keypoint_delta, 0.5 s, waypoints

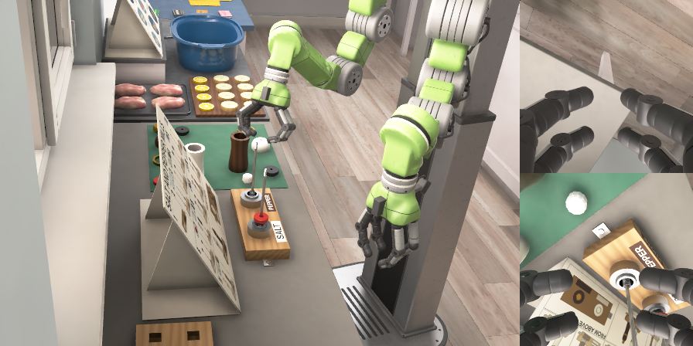R 60 737 1385, -16 93 -33, 90 0 -44, 46, tips 18 -31 131, 18 31 131, -18 30 130, -18 -30 130. L 284 710 925, 0 100 0, 60 0 -80, 21, tips 18 18 147, 18 -18 147, -18 -18 146, -18 18 147. Base. Camera 887, 4 51 86, 100 -8 0

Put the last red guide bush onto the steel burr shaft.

R372493532537514496556515587t500499500i500501500m500500500r500501500 L500500500503500497497500504t500500500i500500499m500501500r500500500 B500500500
